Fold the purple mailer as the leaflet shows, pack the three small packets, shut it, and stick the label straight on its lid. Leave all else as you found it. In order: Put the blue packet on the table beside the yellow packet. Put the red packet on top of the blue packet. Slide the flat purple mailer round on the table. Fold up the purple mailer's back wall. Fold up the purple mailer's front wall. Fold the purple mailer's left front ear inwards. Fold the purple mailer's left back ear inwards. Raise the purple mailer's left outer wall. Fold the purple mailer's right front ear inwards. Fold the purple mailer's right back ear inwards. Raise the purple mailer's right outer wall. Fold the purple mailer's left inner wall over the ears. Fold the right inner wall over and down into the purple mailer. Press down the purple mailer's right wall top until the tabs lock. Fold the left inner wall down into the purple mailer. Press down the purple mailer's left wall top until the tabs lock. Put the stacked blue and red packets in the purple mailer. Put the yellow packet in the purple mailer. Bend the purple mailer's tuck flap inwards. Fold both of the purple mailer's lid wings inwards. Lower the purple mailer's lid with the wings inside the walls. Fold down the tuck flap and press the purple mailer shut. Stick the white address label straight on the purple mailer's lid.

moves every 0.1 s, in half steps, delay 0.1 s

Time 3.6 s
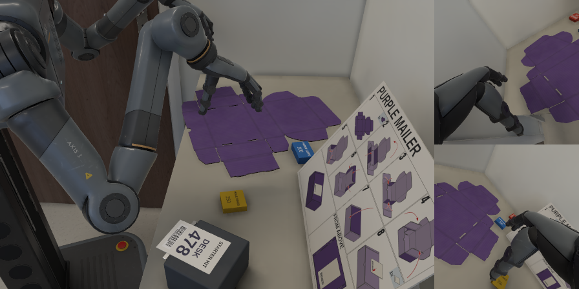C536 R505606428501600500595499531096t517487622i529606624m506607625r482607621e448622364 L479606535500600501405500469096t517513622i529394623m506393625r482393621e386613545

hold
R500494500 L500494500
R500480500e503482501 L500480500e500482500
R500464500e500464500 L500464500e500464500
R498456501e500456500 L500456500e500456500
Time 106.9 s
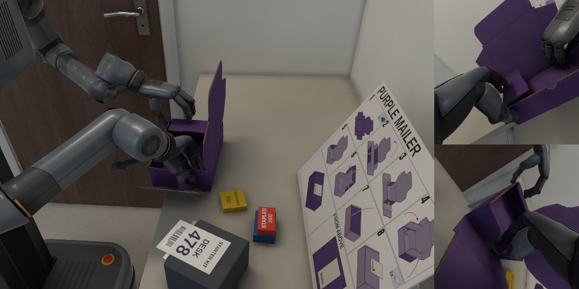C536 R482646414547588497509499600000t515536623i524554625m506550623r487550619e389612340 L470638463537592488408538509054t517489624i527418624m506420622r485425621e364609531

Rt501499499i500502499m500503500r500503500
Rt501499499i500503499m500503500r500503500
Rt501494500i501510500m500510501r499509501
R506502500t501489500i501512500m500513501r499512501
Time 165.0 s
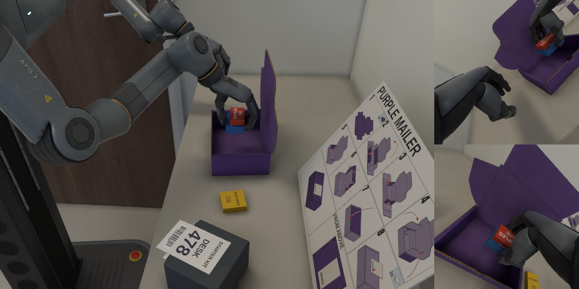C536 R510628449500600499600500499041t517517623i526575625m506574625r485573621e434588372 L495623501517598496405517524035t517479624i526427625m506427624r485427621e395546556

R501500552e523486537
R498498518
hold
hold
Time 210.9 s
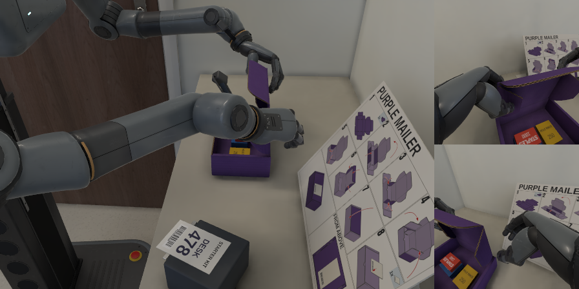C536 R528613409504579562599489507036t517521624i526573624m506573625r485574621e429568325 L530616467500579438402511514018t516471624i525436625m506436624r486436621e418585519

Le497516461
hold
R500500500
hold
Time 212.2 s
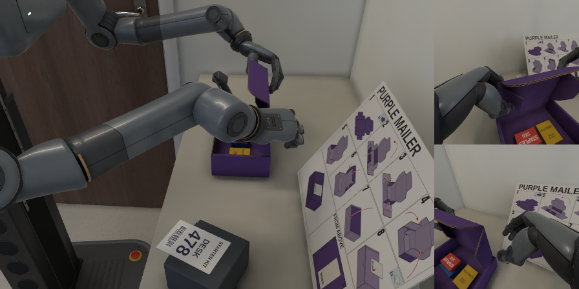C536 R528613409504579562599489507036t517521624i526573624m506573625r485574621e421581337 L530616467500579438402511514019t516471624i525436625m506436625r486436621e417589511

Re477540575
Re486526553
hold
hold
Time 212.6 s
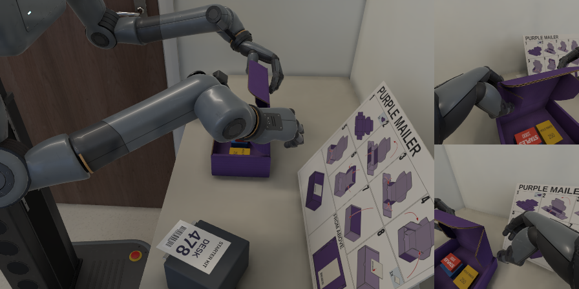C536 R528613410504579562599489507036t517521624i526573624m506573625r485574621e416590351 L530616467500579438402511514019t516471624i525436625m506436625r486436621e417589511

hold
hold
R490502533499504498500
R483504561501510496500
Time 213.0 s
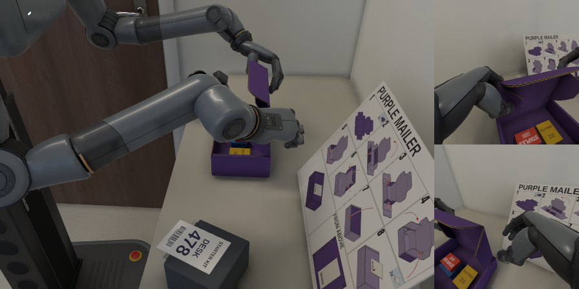C536 R528613409504579561599489507036t517521624i526573624m506573625r485574621e416590352 L530616467500579438402511514019t516471624i525436625m506436625r486436621e417589511

R486500553501508496500
R496498531
R499500517
R501502515 L499500498t500499500
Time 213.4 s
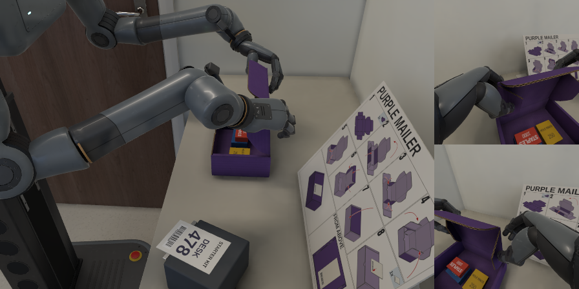C536 R526614420509579561599487502036t516521624i526573624m506573625r485574621e413593359 L530616468500579438402511514019t516471624i525436625m506436625r486436621e417589511

R501502516 L491502499500506494500i500501500
R498502518499500498500 L481504500499510485500t500501500i500499500m500499500
R481506513499500490500 L473508503499506484500r500501500
R461514505500500481500 L467512503499502484500i500501500
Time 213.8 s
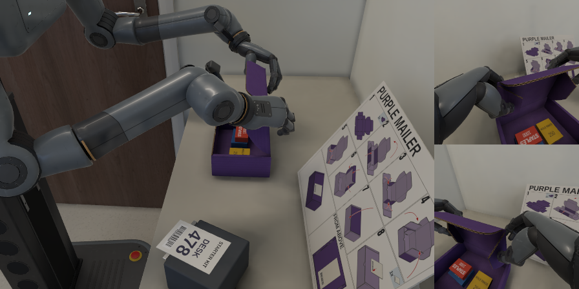C536 R526614423509579561599487503037t516519624i526573624m506573625r485574621e414593362 L528616468502579438403516517020t516472624i525434626m506436625r486436621e415589512

R456518502499500477500 L460516501500500481500i500501500
R463520502499500479500t501501500 L460520501499500479500t501501500i500500499m500499500r500498500
R469524502500500481500 L465526502497500480500i500500499
R473526501498500482500 L467530503497500480500t501502500i500500499m500498500r500497500
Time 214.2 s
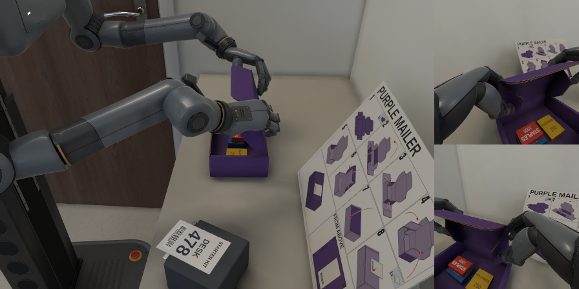C536 R518617424521577560596472503036t516521624i526573624m506573625r485574621e401594362 L521619468513577438406530518024t516473624i525432626m506434626r486436621e404591512

R477528501499500484500t501500500 L471530501499500479500t500502500i500500499m500498500r500498500
R479526501499500485500i500499500 L475528500499500484500t500503500i500500499m500497500r500497500
R485522499500500487500 L481524500498500488500m500498500
R492516501501500489500i500498500 L487520500501500489500
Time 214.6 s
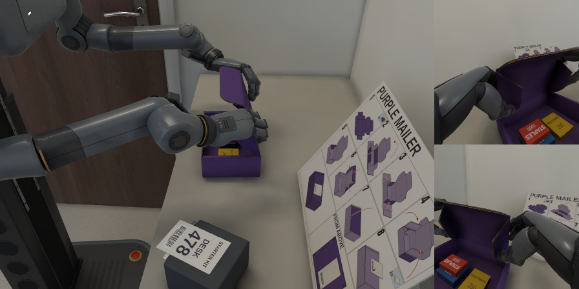C536 R513623424531575559591459503036t517521624i526574624m506573625r485574621e393594363 L515625469524573436412544517030t516477624i526429625m506431626r486433621e395591512

R496510501 Lt501501499
Li500503500
Ri500497500 Lt501497500i500501500m500503499r500501500
Lt501492499i500503499m500504498r500504500
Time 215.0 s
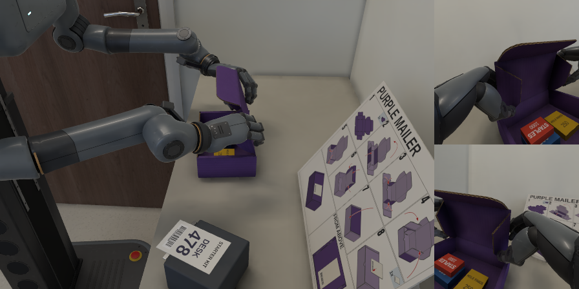C536 R512625424534573559589455503036t517521624i526574625m506573625r485574621e391594363 L514627469528572437414548517033t516479623i526428625m506430626r486432621e393591511

R502500499 Lt501486498i500506499m500505498
R512504498498498507500i500497500 L500500500t501483496i499509498m500504498
R524510496496496512500 Lt501488497
R528514495494494515500i500499500 Lt500495499i500506499m500503499r500502500
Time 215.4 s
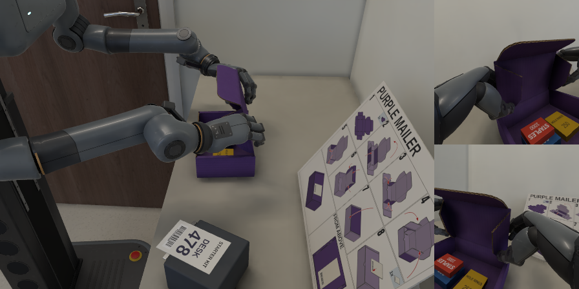C536 R513625424532574559590457504036t517521624i526572625m506573625r485574621e393594362 L514627469527572436414548517021t517469622i526430624m506435624r486435621e393591511

R523518494497494516500t500500499i500501500 Lt500502501i500504500m500501501
R517520494497494516500 Lt500503501i500502500m500499501
R513524494496496514500 Lt499504501i500501500
R507522496496498508500i500501500 Lt499504501
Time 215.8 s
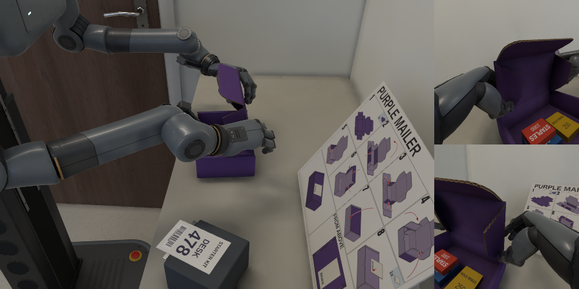C536 R518630422521579558594468510036t517520623i526572625m506573625r485574621e403593357 L514627469527572436414548517018t517468622i526431625m506436624r486437621e393591512

R502518499 L499500498t500503501i500501500
R500514500t500500501 L499490496498498507500t500502501i500501500
R500514500 L500480494499496515500m500499501
R500514500500500500500 L501474491500496519500t501501500
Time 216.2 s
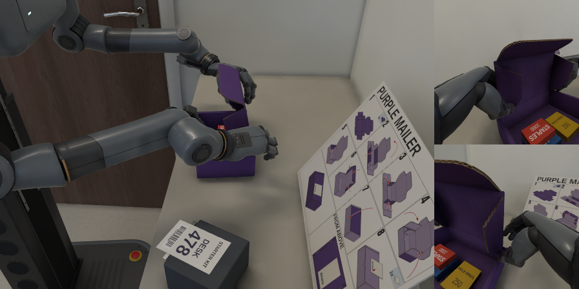C536 R519633422517580557595471511036t518521623i526573625m506573625r485574621e405593356 L513626469526573436413546517024t516473623i526430625m506435624r486437621e393591511

Rt498499501 L503474490501496521500i500500499
Rt497498501 L506476492501496521500
Rt496497501 L504474494500496519500
L504474494500496519500
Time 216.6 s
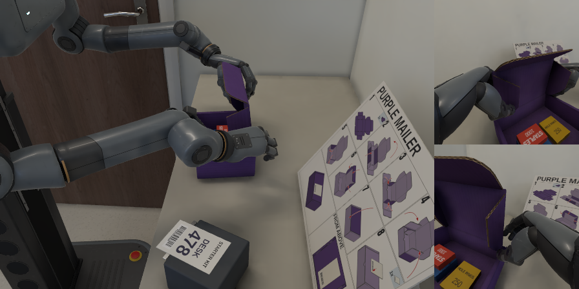C536 R518633422517580557595472511034t519522623i526573625m506573625r485574621e406593356 L513621467517576438406532514028t515476624i526429624m506434625r486437621e394592510

Rt495497500 L504478494501496516500t502496499i500502500m500501499
Rt495496500 L502486495501496510500t502492499i500504500m500502499
L502494495t502487497i499507499m500504498
Rt495496500 Lt502485496i499508498m500505498
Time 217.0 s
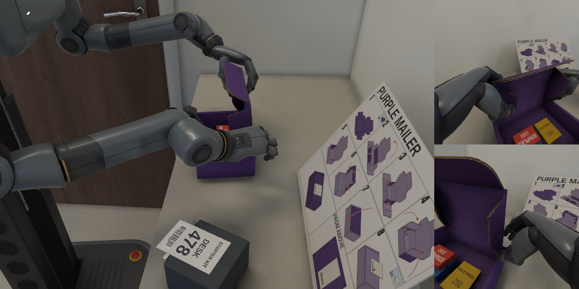C536 R519633422517580557595472511035t519522624i526573625m506573625r485574621e406593356 L513617466510578438403521511026t516474623i526430624m506434625r486437621e396593508

Rt494496500 Lt501488497i499508498m500505498
Li499507498m500505498r500501500
Li500507499m500505499
Rt494496501 Lm500505499r500502500
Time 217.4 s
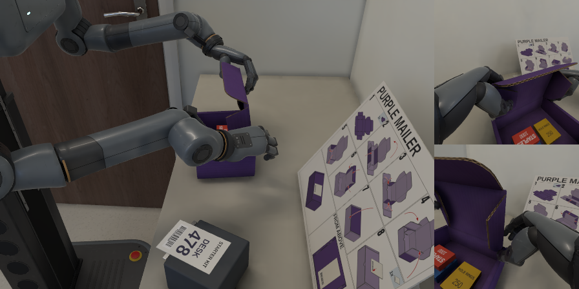C536 R519633422517580558595472511035t518521623i526573625m506573625r485574621e406593356 L513617466510578439403520511011t517464621i525435623m506438623r486437621e396593508

Lt500495499i500506499r500502500
Rt494495501 Lm500504499r500503500
Rt494495500
Lt499498500i500502500m500500501r500502500
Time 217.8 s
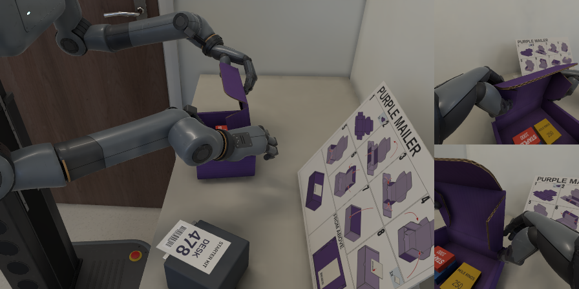C536 R519633422517580558595472511035t517522624i526573625m506573625r485574621e406593356 L513616465510578439403521511007t517463621i525438623m506441623r486440621e396593508

Lt499501501i500500501
Rt494494500 Lt498502501r500502500
Lt499502501
Li500501500r500502500
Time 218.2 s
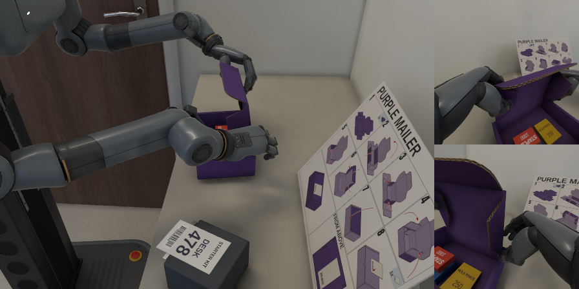C536 R519633422517580558595472511035t517522624i526573625m506573625r485574621e406593356 L513616466510578439403521511009t516465623i525437624m506441624r486442621e396593508

Lm500501500
Lt501500500i500500499
Rt494494500
Rt494493500 Lt501500500i500499500
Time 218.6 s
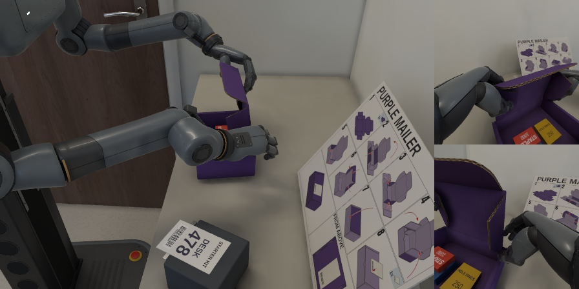C536 R519633422517580558595472511035t517521624i526573625m506573625r485574621e406593356 L513616466510578439403521511011t516467623i525437624m506441624r487444621e396593508

hold
hold
Rt495493500 Li500501500
hold
L497504499499498504500
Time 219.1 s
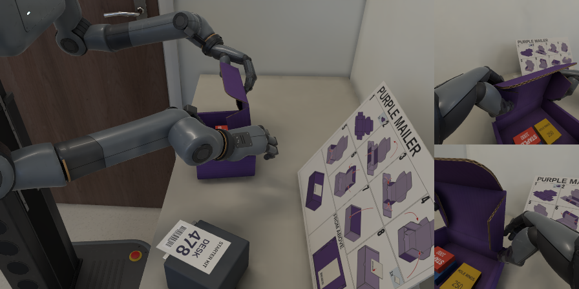C536 R519633422517580558595472511036t517521623i526573625m506573625r485574621e406593356 L513616466510578439403521511013t516468623i525436624m506440624r487444621e396593508

L491506499500494506500m500501500
L484510497500494500500t500499500m500501500
Rt495493501 L480512496499498492500t500501500i500499500m500500499
L476516498500500487500m500499500r500499500
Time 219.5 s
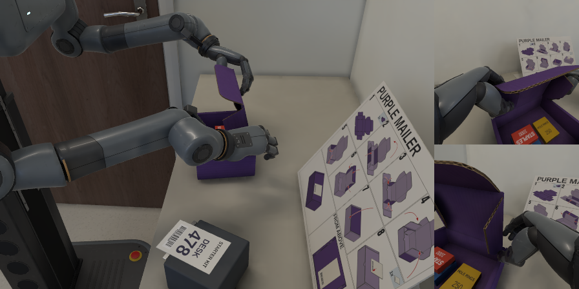C536 R519633422517580558595472511036t517521623i526573625m506573625r485574621e406593356 L510617466512578439402520508013t516468624i525437624m506440625r487443621e393593506

L474518498502500487500
L482516498501500491500r500501499e471498491
hold
Lm500502499r500504499
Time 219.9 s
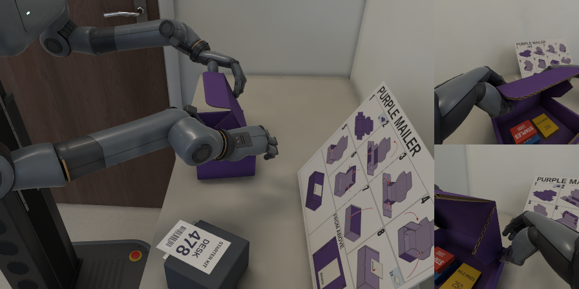C536 R519633422517580558595471511035t517521624i526573625m506573625r485574621e406593356 L506619465518577439405529508017t516470624i525435624m506437625r486440621e386592505

L502506499m500503499
Rt495492500 L500506500m500502499
L491514499499500496500i500501500m500502499r500504499
L480522498500500487500t501500499m500501499r500503498
L476528498499500485500
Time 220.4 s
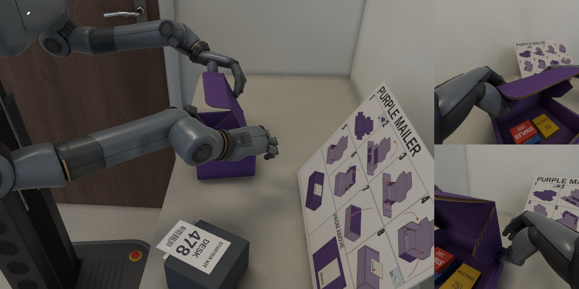C536 R519633422517580558595471511036t517521624i526573625m506573625r485574621e406593356 L506619465520577439405531508017t516470624i525435624m506437625r486440622e385592505

L478526499499500485500t501501499i500500499m500500499
L480528498500500487500r500500499
L482532498501500489500t500502500i500501499m500500499r500499500
L487528498501500489500m500499500
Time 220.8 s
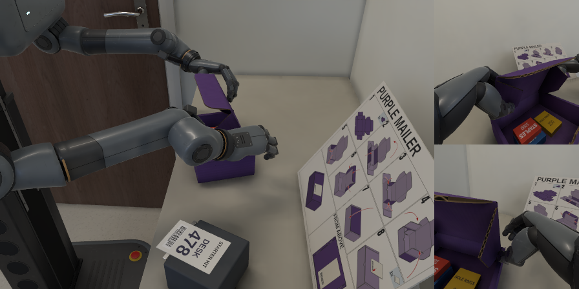C536 R519633422517580558595471511037t517520623i526573625m506573625r485574621e406593356 L501624465529574439410542508021t517472623i525432625m506436624r486441620e378590508

L487530498502500493500i500505500r500499500
L493518498m500501500r500499500
L497512499502500499500t500500501i499508499
Rt496494501 Li499510498r500499501
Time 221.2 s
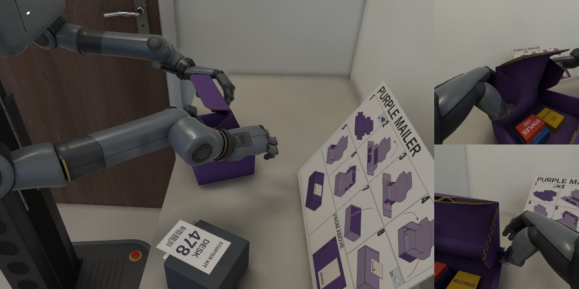C536 R519633422517580558595471511037t517520623i526573625m506573625r485574621e406593356 L499627465534572439413548508026t517474623i526428625m506434624r486439620e376588511

Lm500503500
R498518501498498501500t496495501 L499508498t500502500i499509498m500499500r500495500
R499518503494488500500 L499500496499496509500t500503500i499508498m500497500r499492500
R499516509490476501500 L498490494497490516500m500496499
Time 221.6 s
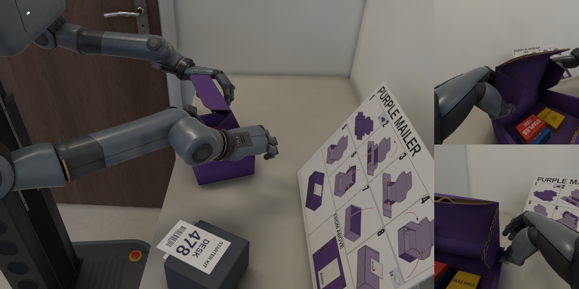C536 R519633422517580557595472512036t517520624i526573625m506573625r485574621e406592356 L499627465535572440413549508027t516475624i526429625m506434625r486437621e376588511

R499516509488470502500 L501482496498486518500t501501500m500497500e484512434
R496516508485470501500t495493500 L503476497498484518500t501500499e490508446
R494516508485470501500 L504474499498484518500t501498499i500503499r500499500e493504456
R493516511485468501500 L504474499497486516500i500501499e498504463
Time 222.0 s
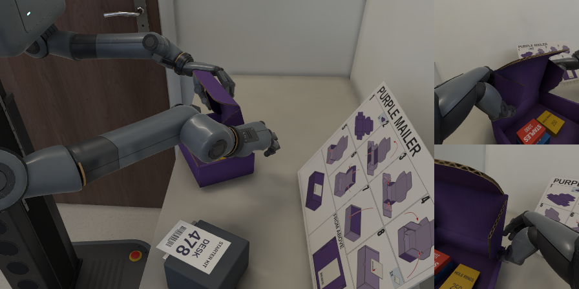C536 R518633424505585552591474533035t517522624i526573625m506573625r485574621e418587345 L499624464531575441407538498031t516479624i525434624m506430624r485430621e373591499

R492516509485468501500 L503476497497486516500t501497500i500500499e500502470
R492516507486470503500t496491500 L502478495499486517500t501499500i500499501m500502500r500502500e502502476
R492516507486470503500t497491500 L502486495499490511500i500496501m500505500r500505500e503502490
R491516505488470502500t498490500 L503494497e502502506
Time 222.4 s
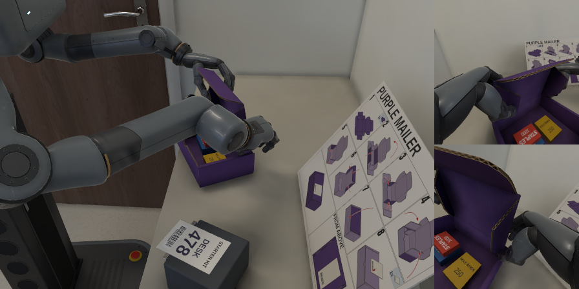C536 R517633426494590543581480555034t515523623i526573625m506573625r485574621e431578338 L499618464528578444404525487030t516479624i525434624m506430625r485430621e373591492

R492514503492480501500 Lt500498500i500499500m500499500r500505500e501500508
Rt498489501 Lt501492499i500504500m500499500
Rt499489501 L501502497t501487498i499507499m500501499
Lt502484496i499509498m500504498r500501500
